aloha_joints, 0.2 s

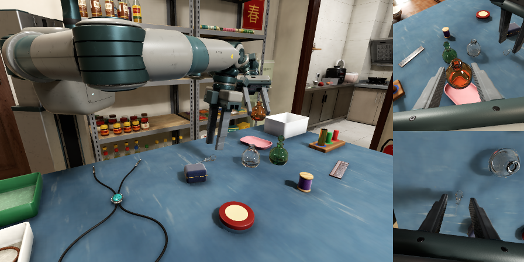R joints 90 35 -88 97 94 -99 -152, 601 -196 59, -12 -8 -99, 56 -83 0, 46. L joints 82 23 -77 73 114 -54 136, 752 -54 132, 10 -79 -60, -99 -12 0, 53. Torso joints 593. Camera 615 -776 299, -11 94 -33, 99 12 0
[1.430, 0.406, -1.352, 1.270, 1.992, -0.946, 2.365, 0.42, 1.572, 0.607, -1.544, 1.692, 1.638, -1.724, -2.647, 0.36, 0.593]

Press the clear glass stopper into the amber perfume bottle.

[1.430, 0.405, -1.353, 1.271, 1.991, -0.944, 2.367, 0.31, 1.571, 0.608, -1.544, 1.692, 1.638, -1.724, -2.648, 0.36, 0.593]
